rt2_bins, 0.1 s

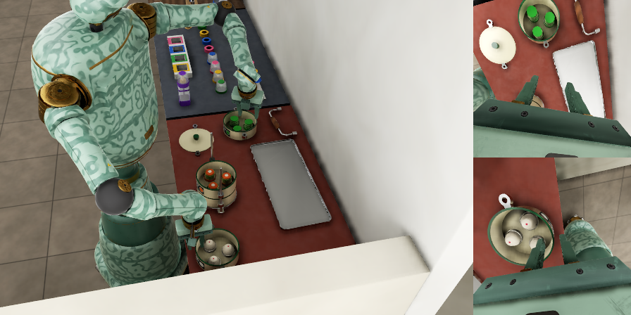R 401 -237 870, 1 -1 -100, -84 -54 0, 30. L 417 281 1031, 0 21 -98, 100 4 1, 54. Base. Camera 777 -999 2134, -21 67 -71, 95 32 2

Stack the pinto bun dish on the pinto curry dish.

0 128 128 128 128 128 128 185 128 128 128 128 128 128 130 128 128 128
